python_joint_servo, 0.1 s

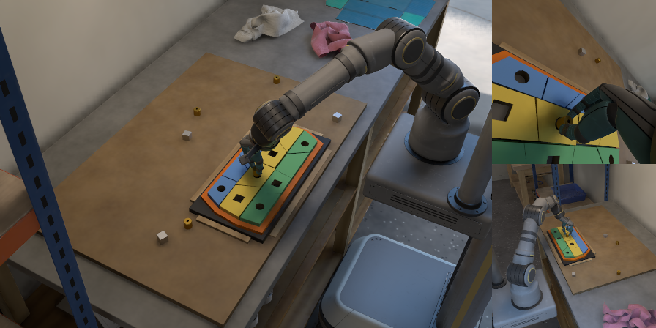R joints -50 38 11 73 -37 80 97, 386 358 909, -19 -6 -98, 85 -51 -14, 6, tips 14 27 105, 13 53 105, 6 38 53. Torso joints 481. Base. Camera -33 1183 1798, 34 -64 -69, -87 -48 1
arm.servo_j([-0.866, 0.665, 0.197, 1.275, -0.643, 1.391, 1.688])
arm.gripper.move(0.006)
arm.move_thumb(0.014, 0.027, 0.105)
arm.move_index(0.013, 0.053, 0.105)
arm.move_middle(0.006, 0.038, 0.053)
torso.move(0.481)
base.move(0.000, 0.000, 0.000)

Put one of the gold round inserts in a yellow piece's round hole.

arm.servo_j([-0.869, 0.658, 0.192, 1.294, -0.654, 1.367, 1.708])
arm.gripper.move(0.000)
arm.move_thumb(0.015, 0.038, 0.102)
arm.move_index(0.015, 0.042, 0.102)
